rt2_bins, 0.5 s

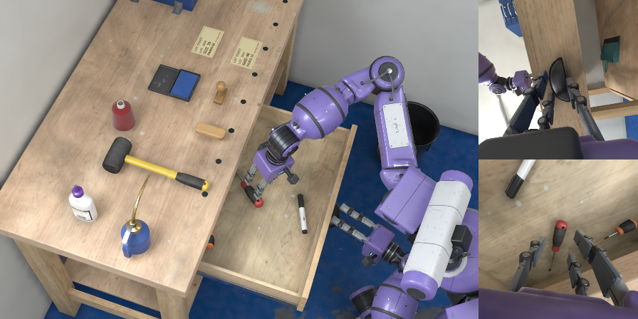R 395 -498 109, 14 -9 -99, 98 11 13, 54. L 213 -309 48, 45 -89 1, 0 -1 -100, 33. Camera 948 285 1805, -26 -45 -85, -90 44 4

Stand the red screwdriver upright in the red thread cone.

0 134 127 101 128 128 128 148 128 128 128 128 128 128 255
